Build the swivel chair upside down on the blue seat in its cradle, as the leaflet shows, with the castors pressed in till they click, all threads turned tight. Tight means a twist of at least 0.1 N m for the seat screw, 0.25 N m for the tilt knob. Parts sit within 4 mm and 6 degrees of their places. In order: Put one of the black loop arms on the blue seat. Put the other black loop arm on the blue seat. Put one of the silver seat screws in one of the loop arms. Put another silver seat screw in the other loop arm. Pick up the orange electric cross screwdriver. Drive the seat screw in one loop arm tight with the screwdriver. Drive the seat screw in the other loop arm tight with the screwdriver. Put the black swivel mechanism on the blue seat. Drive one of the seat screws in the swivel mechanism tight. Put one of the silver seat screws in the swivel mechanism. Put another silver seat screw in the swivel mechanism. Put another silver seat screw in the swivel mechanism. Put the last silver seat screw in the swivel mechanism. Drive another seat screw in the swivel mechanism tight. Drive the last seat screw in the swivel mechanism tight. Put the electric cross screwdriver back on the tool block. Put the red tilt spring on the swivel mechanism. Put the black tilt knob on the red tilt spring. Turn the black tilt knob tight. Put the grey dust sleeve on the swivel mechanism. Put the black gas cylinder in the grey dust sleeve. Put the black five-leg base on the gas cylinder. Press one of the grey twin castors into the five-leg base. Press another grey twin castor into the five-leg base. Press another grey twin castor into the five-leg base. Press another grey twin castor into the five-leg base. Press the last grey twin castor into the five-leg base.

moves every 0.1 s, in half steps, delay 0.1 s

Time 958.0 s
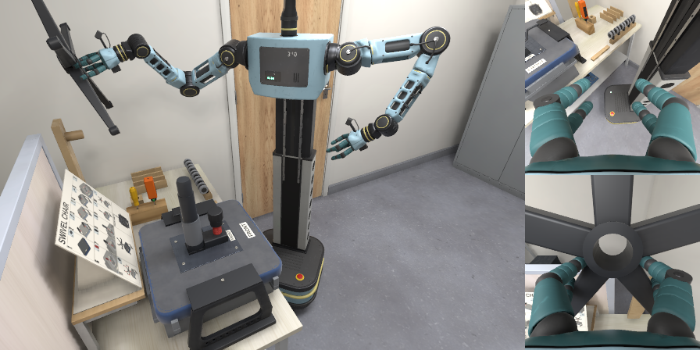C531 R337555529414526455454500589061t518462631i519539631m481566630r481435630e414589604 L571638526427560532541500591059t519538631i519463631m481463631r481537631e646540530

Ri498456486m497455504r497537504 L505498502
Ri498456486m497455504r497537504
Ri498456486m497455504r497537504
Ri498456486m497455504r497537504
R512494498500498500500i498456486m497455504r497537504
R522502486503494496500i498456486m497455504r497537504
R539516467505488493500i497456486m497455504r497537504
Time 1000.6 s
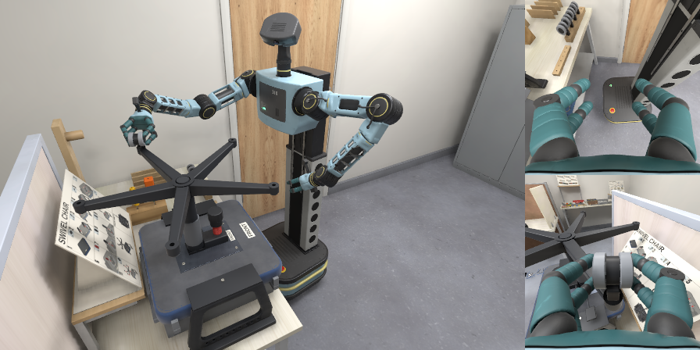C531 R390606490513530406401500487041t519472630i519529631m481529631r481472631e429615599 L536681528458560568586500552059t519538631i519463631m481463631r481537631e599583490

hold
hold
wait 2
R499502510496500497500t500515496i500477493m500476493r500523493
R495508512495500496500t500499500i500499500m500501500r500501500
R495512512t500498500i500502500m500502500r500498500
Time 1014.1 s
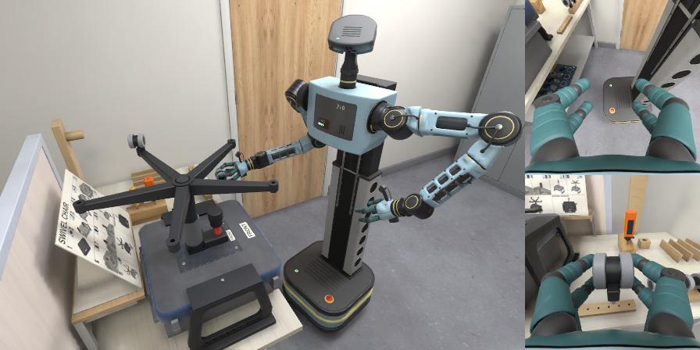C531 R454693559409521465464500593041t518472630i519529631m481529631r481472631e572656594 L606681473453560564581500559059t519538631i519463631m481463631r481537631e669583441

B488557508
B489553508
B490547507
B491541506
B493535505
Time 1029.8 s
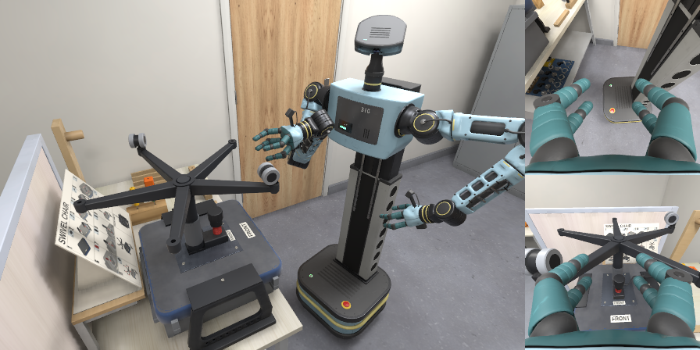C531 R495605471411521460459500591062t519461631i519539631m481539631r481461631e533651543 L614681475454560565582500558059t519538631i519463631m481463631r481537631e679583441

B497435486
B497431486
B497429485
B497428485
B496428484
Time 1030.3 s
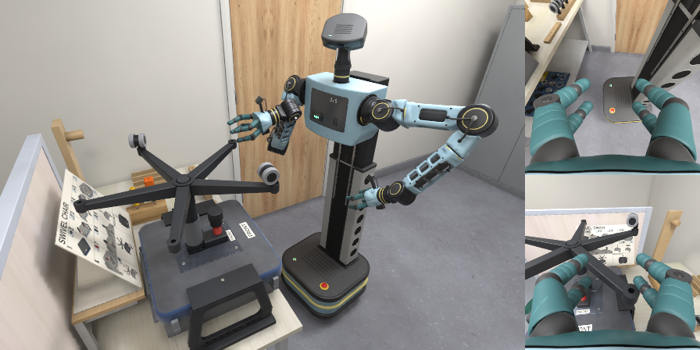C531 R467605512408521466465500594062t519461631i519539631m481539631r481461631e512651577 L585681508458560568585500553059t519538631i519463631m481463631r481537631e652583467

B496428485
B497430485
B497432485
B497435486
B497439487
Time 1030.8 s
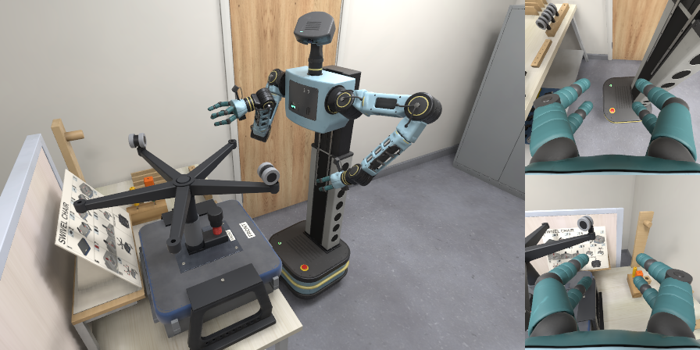C531 R446605545407521470470500595062t519461631i519539631m481539631r481461631e492651612 L564681536461560570587500549059t519538631i519463631m481463631r481537631e626583495

B497444488
B498449489
B498456491
B499463492
B499470493
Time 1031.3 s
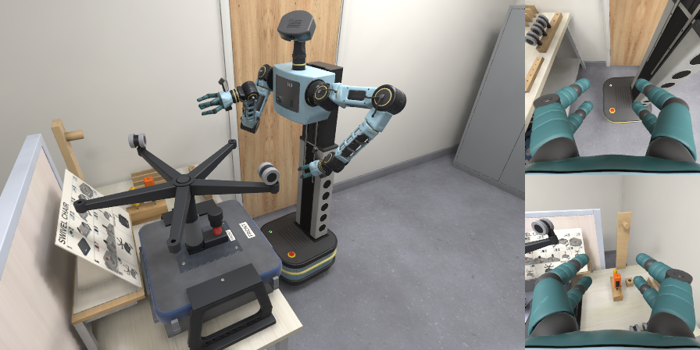C531 R431605573406521474473500596062t519461631i519539631m481539631r481461631e480651637 L548681559464560571589500545059t519538631i519463631m481463631r481537631e609583515

B499477495
B499485497
B500493499
hold
hold
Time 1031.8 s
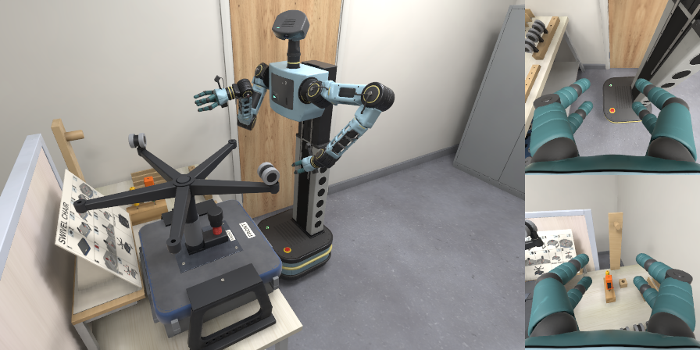C531 R427605580405521475474500597062t519461631i519539631m481539631r481461631e476651644 L545681565464560571590500544059t519538631i519463631m481463631r481537631e604583521

hold
hold
hold
hold
hold
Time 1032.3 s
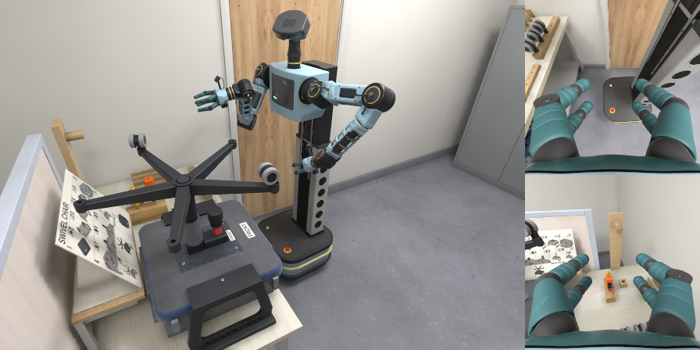C531 R427605580405521475474500597062t519461631i519539631m481539631r481461631e476651644 L545681565464560571590500544059t519538631i519463631m481463631r481537631e604583521

hold
R500516512
R497538524500498500500
R495566541
R495588553501496497500
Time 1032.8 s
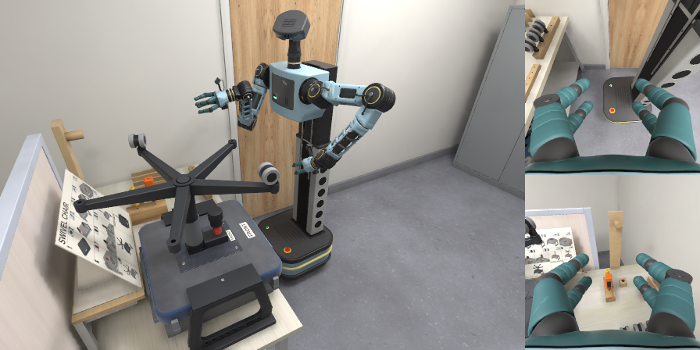C531 R427610582406521474474500596062t519461631i519539631m481539631r481461631e477654649 L545681565464560572590500544059t519538631i519463631m481463631r481537631e604583521

R492608561501496497500
R493618566501496497500e525538632
R492624568501496497500
R492626568501494497500
R490628569501494497500
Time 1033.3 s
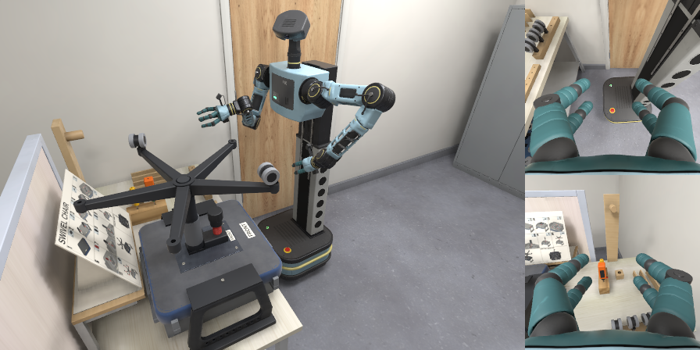C531 R425634595407522471470500595062t519461631i519539631m481539631r481461631e483662676 L545681565464560572590500544059t519538631i519463631m481463631r481537631e604583521

R490628569501494497500
R492628568503494496500
R492628568
R490628569503496496500e514468597
R489628568500494496500
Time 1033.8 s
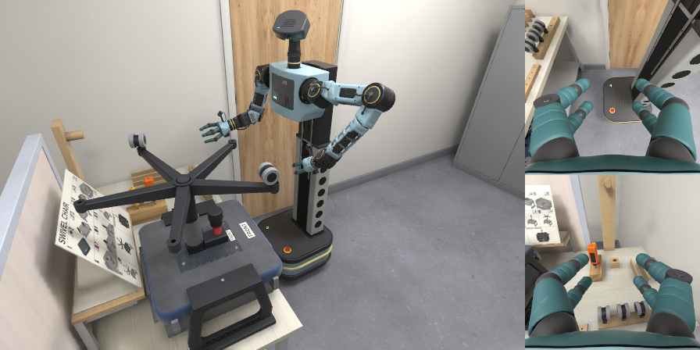C531 R422663610409524467466500594062t519461631i519539631m481539631r481461631e488658700 L545681565464560572590500544059t519538631i519463631m481463631r481537631e604583521

R487628568500494496500
R486628567501494497500
R486628567503494496500
R485628565503494496500
R483630564503494496500
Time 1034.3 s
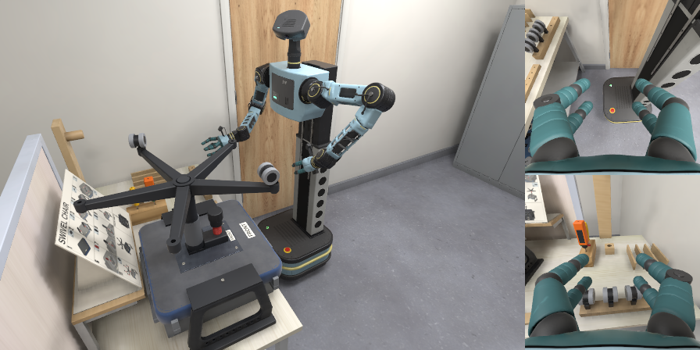C531 R420687621410526464462500593062t519461631i519539631m481539631r481461631e490652712 L545681565464560571590500544059t519538631i519463631m481463631r481537631e604583521

R482630562503494496500
R478630560503494496500e490500499
R475626555502492495500
R469612544502492495500
R465594533502494495500
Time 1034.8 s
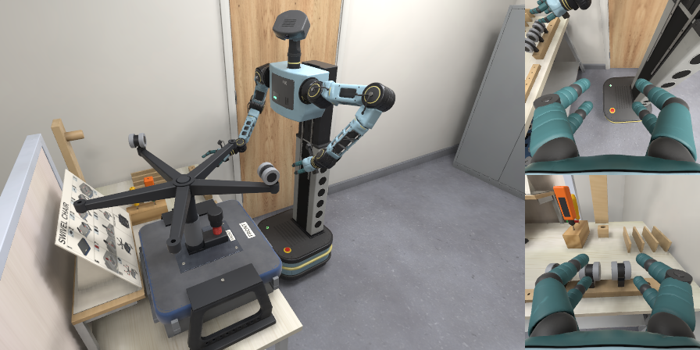C531 R415713633413527459458500591062t519461631i519539631m481539631r481461631e488653711 L545681565464560571590500544059t519538631i519463631m481463631r481537631e604583521

R467568518502494495500
R470546507
R480524502
hold
hold
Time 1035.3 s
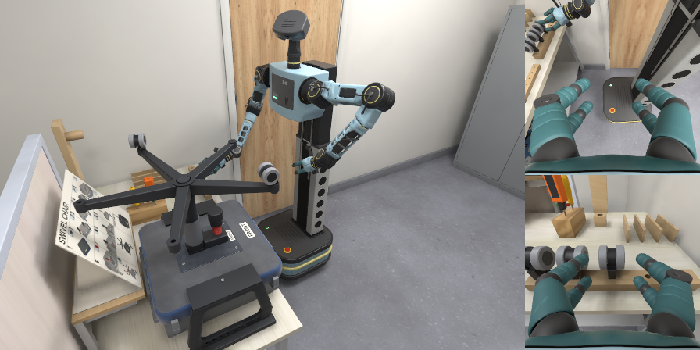C531 R409723634415530457455500589062t519461631i519539631m481539631r481461631e485654707 L545681565464560571590500544059t519538631i519463631m481463631r481537631e604583521

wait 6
R500500500
hold
R502500499
hold
hold
R500500500
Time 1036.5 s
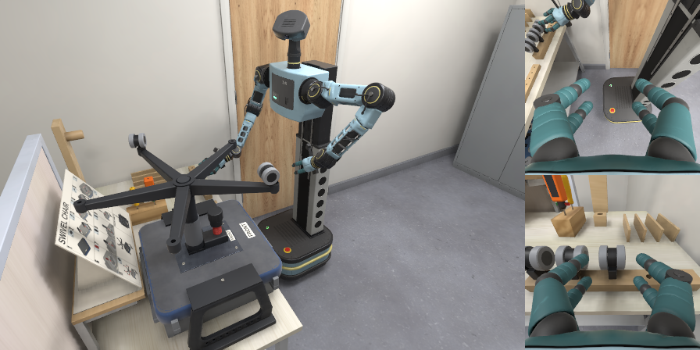C531 R409723634415530457455500589062t519461631i519539631m481539631r481461631e485655706 L545681565464560571590500544059t519538631i519463631m481463631r481537631e604583521

hold
R495504498
R485512494
R478518489
R472520486501498502500
R471518484
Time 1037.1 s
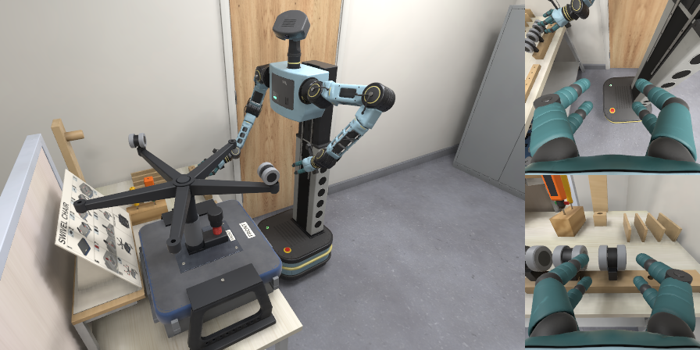C531 R406725632415529457455500589062t519461631i519539631m481539631r481461631e483656703 L545681565464560571590500544059t519538631i519463631m481463631r481537631e604583521

R469516485
R470512487
R473510488
R475508488
R478506489
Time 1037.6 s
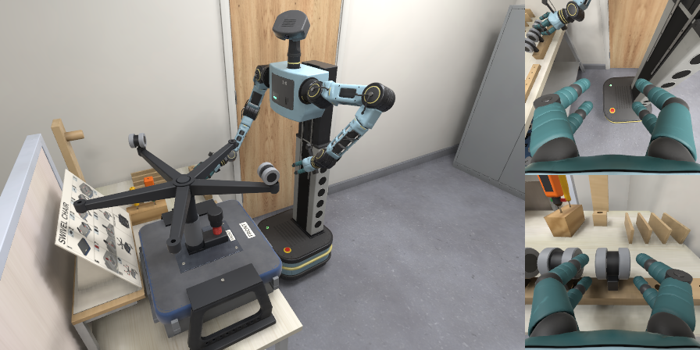C531 R401728630415529456454499589062t519461631i519539631m481539631r481461631e479657696 L545681565464560571590500544059t519538631i519463631m481463631r481537631e604583521

R485504493
hold
hold
hold
hold
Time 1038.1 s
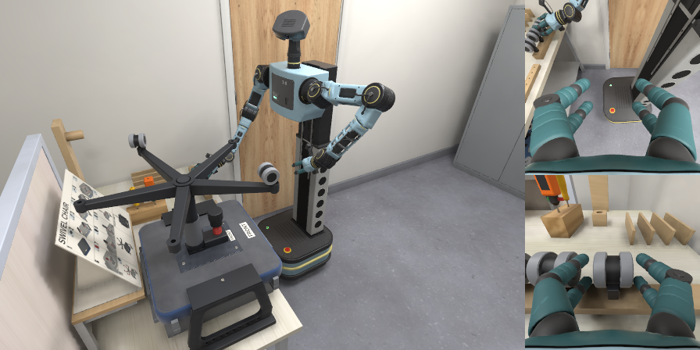C531 R398728628415529456454499589062t519461631i519539631m481539631r481461631e478658694 L545681565464560571590500544059t519538631i519463631m481463631r481537631e604583521

Rt500512500i500488500m500488500r500512500
hold
Rt500512500i500488500m500488500r500512500
Rt500503499i500494499m500494499r500506499
Rt500514496i500478494m500478494r500520494
Rt500524491i500462484m500462484r500536485
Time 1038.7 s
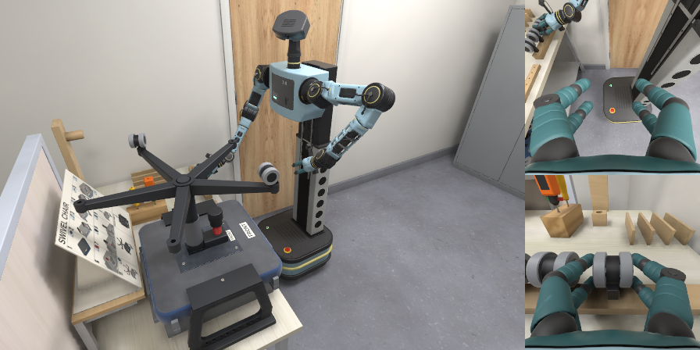C531 R398728628415529457454499589044t519471631i519531631m481531631r481471631e478658694 L545681565464560571590500544059t519538631i519463631m481463631r481537631e604583521

Rt500529488i500457479m500457479r500541480
R501500502t500528489
hold
hold
R501492502
R501482502
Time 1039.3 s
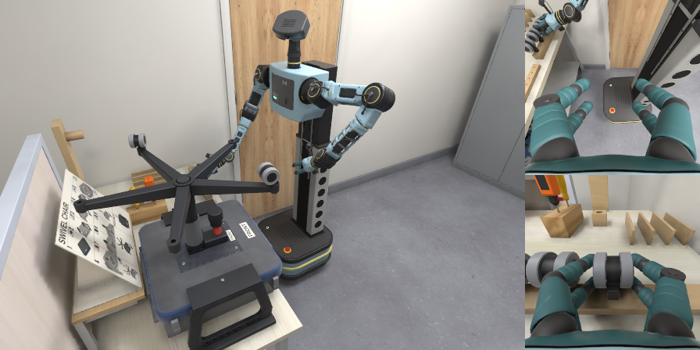C531 R398728628415529457454499589041t519473630i519529631m481529631r481472630e478658694 L545681565464560571590500544059t519538631i519463631m481463631r481537631e604583521

R501474502
R501472502
R501470502
R501468502
R500456500498502501500e504490528
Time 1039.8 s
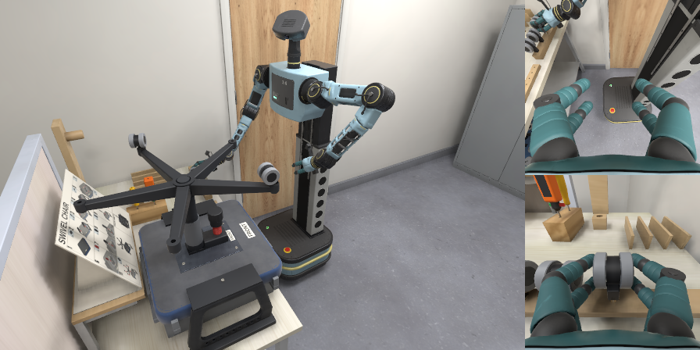C531 R398723628415530457454499589041t519473630i519529631m481529631r481472630e480657698 L545681565464560572590500544059t519538631i519463631m481463631r481537631e604583521

R500438500
R503414496497504504500
R505390493497506504500
R509372484498506505500e504476545
R511362478498506505500e494474542
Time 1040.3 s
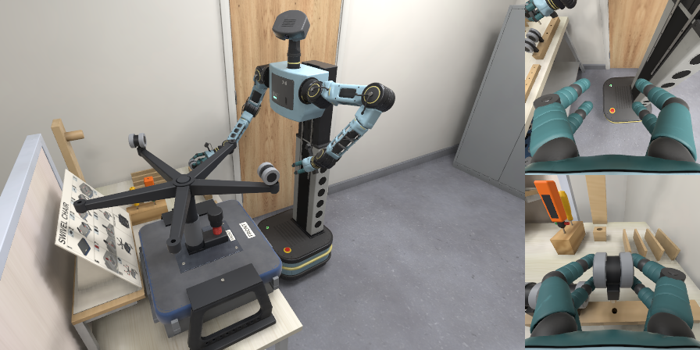C531 R398705627413528459457500590041t519473630i519529631m481529631r481472630e482653707 L545681565464560572590500544059t519538631i519463631m481463631r481537631e604583521

R512358473498506505500e486474533
R515356469497506506500e482480521
R516356466497506506500
R517356464497506506500
R517356461498506505500
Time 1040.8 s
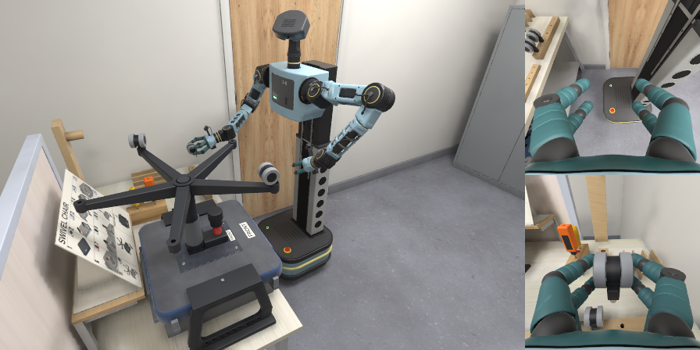C531 R401676621411525463461500592041t519473630i519530631m481529631r481473630e478649711 L545681565464560572590500544059t519538631i519463631m481463631r481537631e604583521

R518358458497506504500
R518362458497506504500
R518370458497506504500
R518384463
R515404469497504504500
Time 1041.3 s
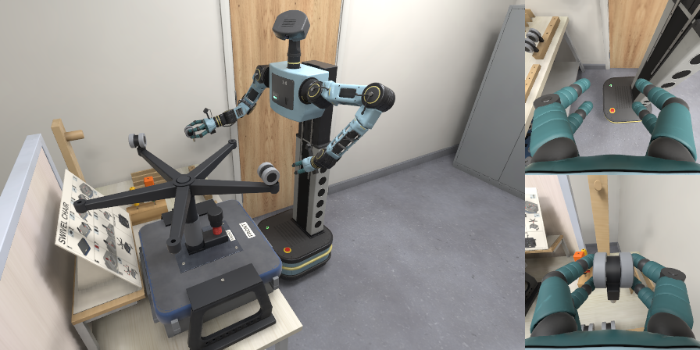C531 R405649612409523466465500594041t519473630i519529631m481529631r481473630e472651704 L545681565464560572590500544059t519538631i519463631m481463631r481537631e604583521

R513428477
R508452486499502503500
R506472494
hold
hold
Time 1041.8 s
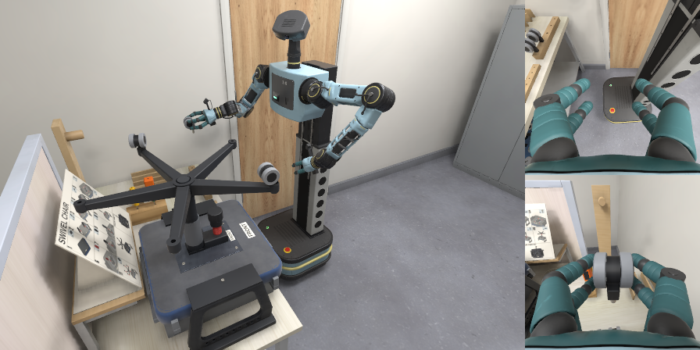C531 R406639609408521467467500594041t519473630i519530631m481529631r481473630e470652698 L545681565464560572590500544059t519538631i519463631m481463631r481537631e604583521

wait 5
R500498504
hold
hold
hold
hold
R501492502t500526490i500457478e498492501 L501492502e500494500
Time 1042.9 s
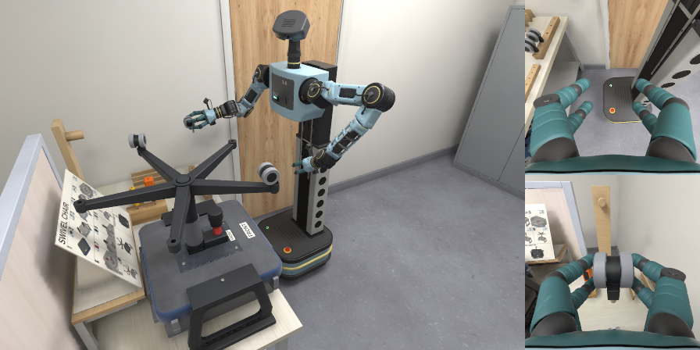C531 R406639609408521467467500594041t519473630i519530631m481529631r481473630e470652698 L545681565464560572590500544059t519538631i519463631m481463631r481537631e604583521

R501482502e498480501 L501482502e500482500
R502466504e498466501 L501466502e500468500
R502452504e498454501 L502454504e500454500
R502438504e496448497 L502440504e502442504
R501434502e495446496 L502434504e503436505
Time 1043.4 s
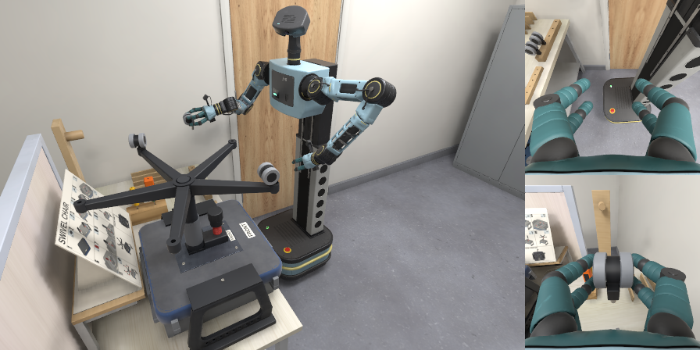C531 R406630609408521468467500594041t519473630i519529631m481529631r481472630e469645698 L545673565464560571590500544059t519538631i519463631m481463631r481537631e605576521

R501436502e496446497 L501436502e503440505
R501440502e499446498 L501442502e501444502
R502442504e500446500 L501444502e500446500
R504446503e500446500 L501448502e499448498
R504446503e500446500 L501448502e500448500
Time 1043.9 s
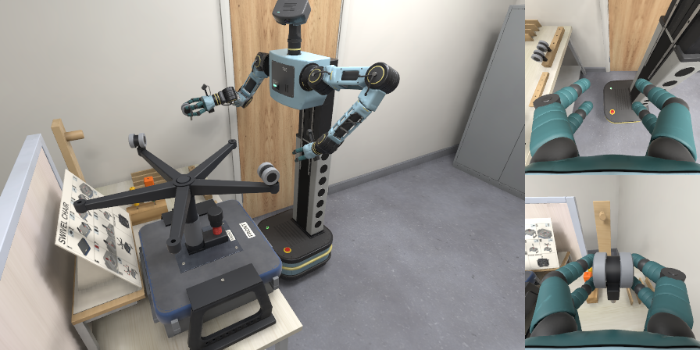C531 R406620609408521467467500594041t519473630i519529631m481529631r481472630e469634698 L545662565464560572590500544059t519538631i519463631m481463631r481537631e605564522

R502446504e500446500 L501446502e500448500
R501448502e500446500 L501448502e499448498
R501446502e500446500 L502446504e500446500
R501446502e500446500 L502448504e499448498
R502444504e500446500 L502446504e500446500
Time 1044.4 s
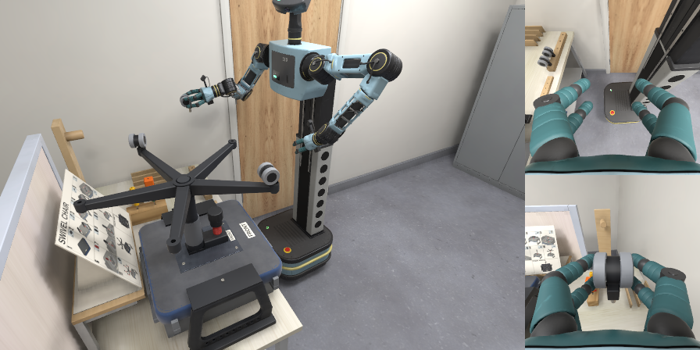C531 R406609609408521467467500594041t519473630i519529631m481529631r481472630e469623698 L545651565464560571590500544059t519538631i519463631m481463631r481537631e605553522

R502446504e500446500 L501446502e500446500
R502446504e501446502 L501446502e500448500
R502450504e503446501 L501450502e499450498
R502458504e505448504 L502458504e496458493
R502470504e504462503 L502472504e496470493
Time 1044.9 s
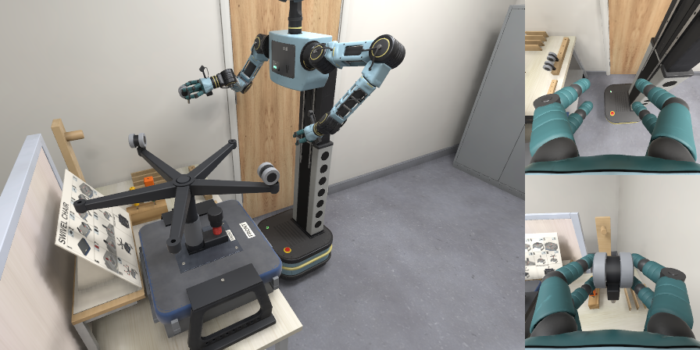C531 R406598609408521467467500594041t519473630i519529631m481529631r481472630e469612698 L544641565464560571590500544059t519538631i519463631m481463631r481537631e605543521

hold
hold
hold
hold
B501501501
B505505504
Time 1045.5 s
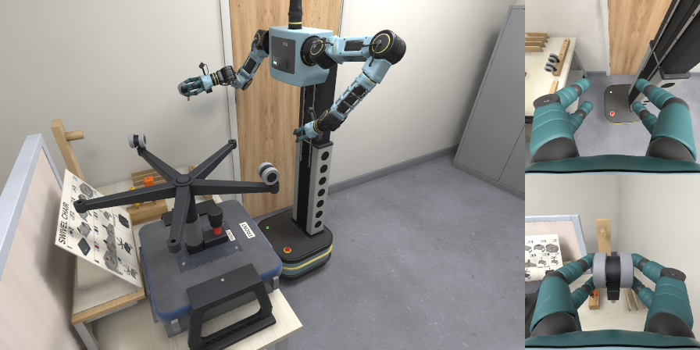C531 R406597609408521467467500594041t519473630i519529631m481529631r481472630e469609698 L545639565464560571590500544059t519538631i519463631m481463631r481537631e604541521

B511511508
B518518513
B524525517
B529531521
B534536525
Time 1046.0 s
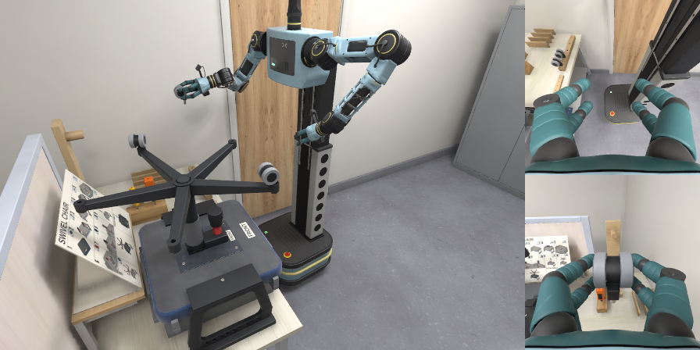C531 R404596588410521463462500592041t519473630i519529631m481529631r481472630e463609679 L545639551461560569587500549059t519538631i519463631m481463631r481537631e607541509

B539540529
B542544531
B544547533
B546550534
Rt500526491m500457478 B548551536
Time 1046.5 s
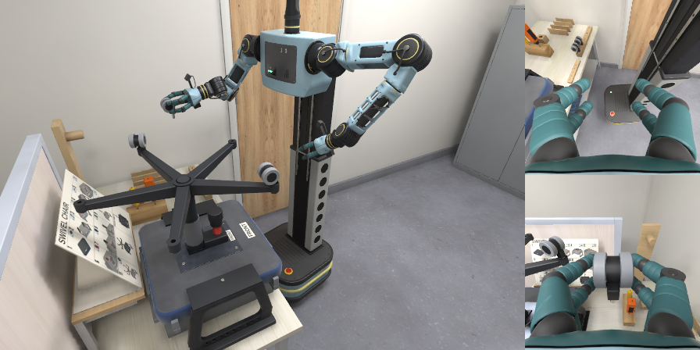C531 R404597539415521452451500587041t519473630i519529631m481529631r481472630e451609637 L548639519453560564581500559059t519538631i519463631m481463631r481537631e614541485

B549551536
R503498501 B548551536
B547550535
B545548534
B542545532
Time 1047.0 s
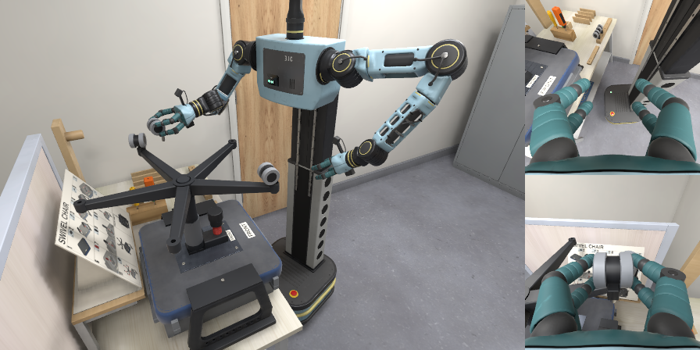C531 R412597478422521441439499579041t519473630i519529631m481529631r481472630e444609588 L557639480444560557571500570059t519538631i519463631m481463631r481537631e626541459

B539541529
B535536525
B530531522
B524525518
B518519513
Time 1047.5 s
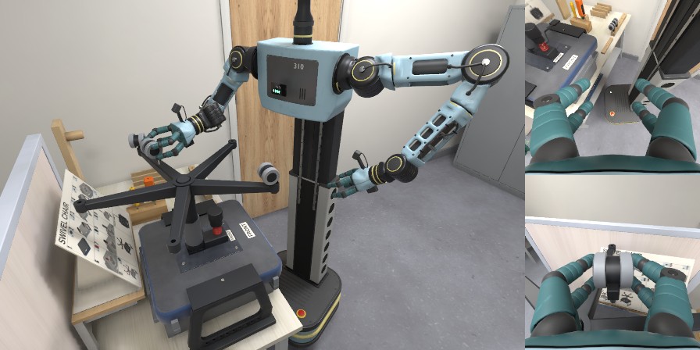C531 R420597446427521435433499574041t519473630i519529631m481529631r481472630e443609554 L564639459440560553566500575059t519538631i519463631m481463631r481537631e636541442

B512513509
B506506505
hold
hold
hold
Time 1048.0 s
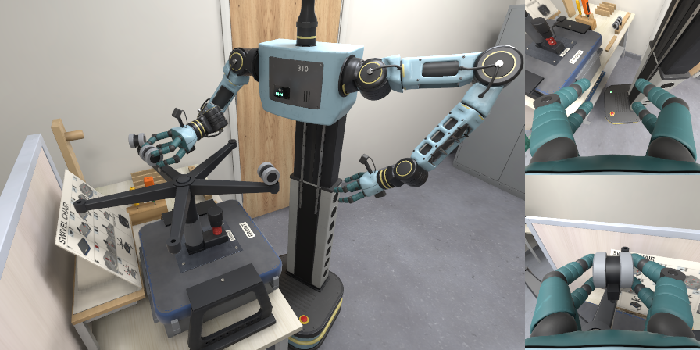C531 R421596441428521433432500573041t519473630i519529631m481529631r481472630e444609548 L566639456439560551564500576059t519538631i519463631m481463631r481537631e638541439

hold
hold
hold
hold
hold
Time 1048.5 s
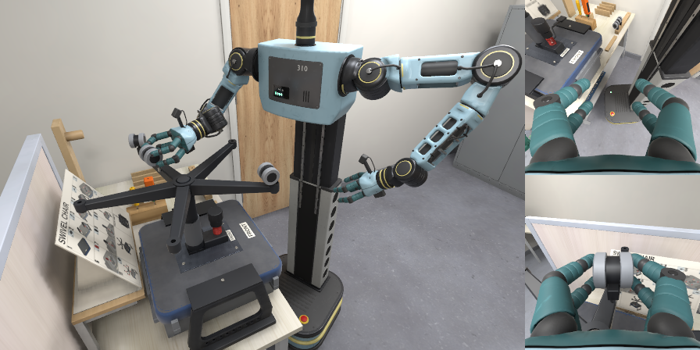C531 R422597440428521433432500573041t519473630i519529631m481529631r481472630e444609547 L566639455439560551564500576059t519538631i519463631m481463631r481537631e638541439

R481500499500504500500
R458502489500508500500
R429504475501514497500
R409504468501518497500
R394504460503522496500
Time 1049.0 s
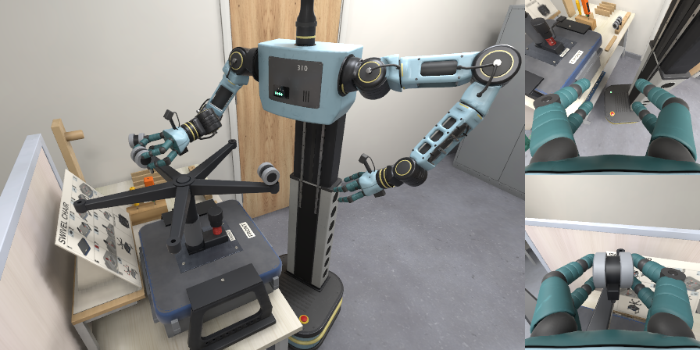C531 R410598436424522439438500578041t519473630i519529631m481529631r481472630e443609543 L566639455439560551564500576059t519538631i519463631m481463631r481537631e638541439

R384504454501522497500
R380502447501522497500
R381500442501520497500
R387496434501518497500
R395494430501514497500e485458406
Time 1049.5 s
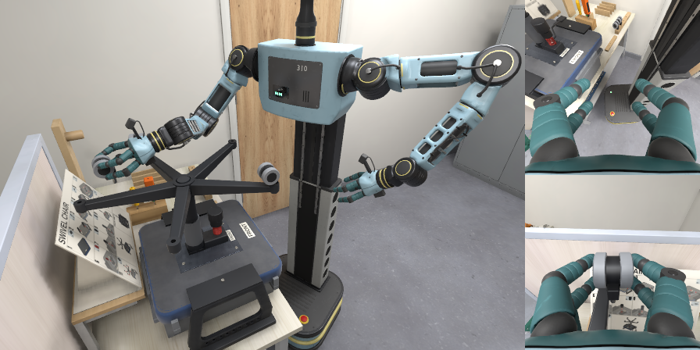C531 R385598424416524452450500587041t519473630i519529631m481529631r481472630e441606526 L566639455439560551564500576059t519538631i519463631m481463631r481537631e638541439

R410494431500510500500e488454411
R427494437500506500500
R446500452500504500500
R465504465
hold
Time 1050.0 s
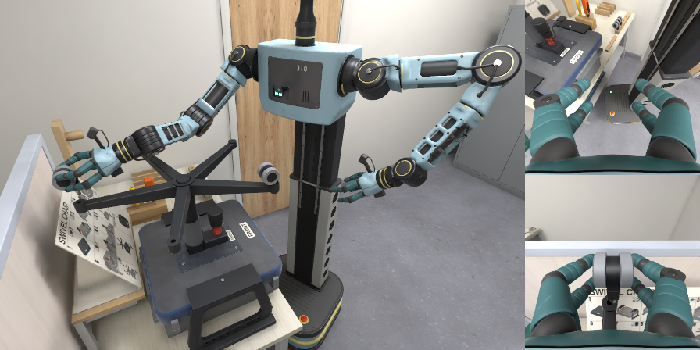C531 R372598413414525456454500589041t519473630i519529631m481529631r481472630e439598510 L566639455439560551564500576059t519538631i519463631m481463631r481537631e638541439

R492502493
hold
hold
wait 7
R505504504
R508512507497500499500
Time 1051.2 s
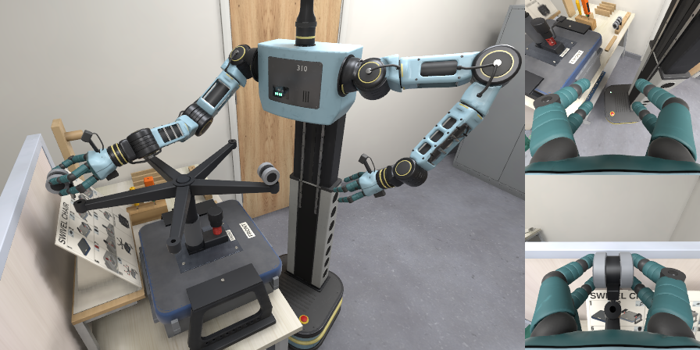C531 R371599411414525456454500589041t519473630i519529631m481529631r481472630e440597509 L566639455439560551564500576059t519538631i519463631m481463631r481537631e638541439

R511516508
R509516509
R506514506
R503512505
R502512504
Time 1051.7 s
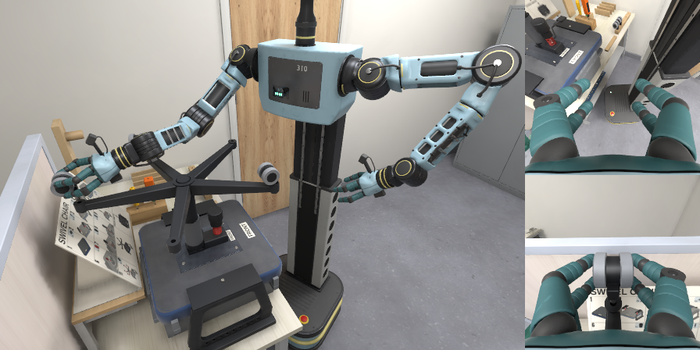C531 R373602412414525455454501589041t519473630i519529631m481529631r481472630e441599510 L566639455439560551564500576059t519538631i519463631m481463631r481537631e638541439

R502512504
R502514504
R500516504
R500518504
R499520503
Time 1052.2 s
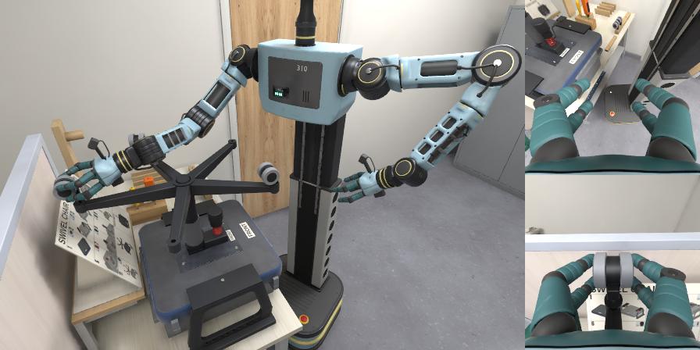C531 R373605412414525455454501589041t519473630i519529631m481529631r481472630e441600510 L566639455439560551564500576059t519538631i519463631m481463631r481537631e638541439

R497520499501500497500
R495518498503500496500
R492516498503500494500
R492518498503500494500
R491518496503500494500
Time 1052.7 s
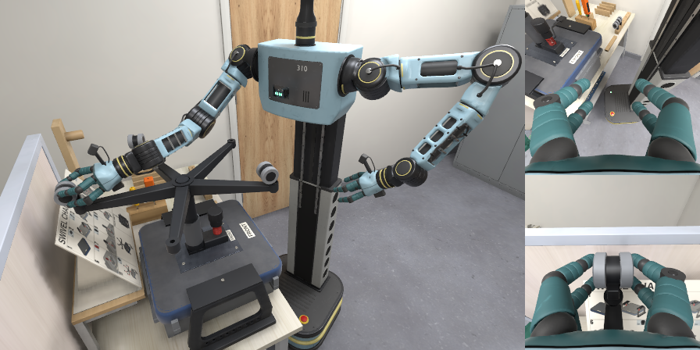C531 R372610411415528456454501589041t519473630i519529631m481529631r481472630e442599509 L566639455439560551564500576059t519538631i519463631m481463631r481537631e638541439

R492518498504500495500
R495516498
R496518502503500496500
hold
hold
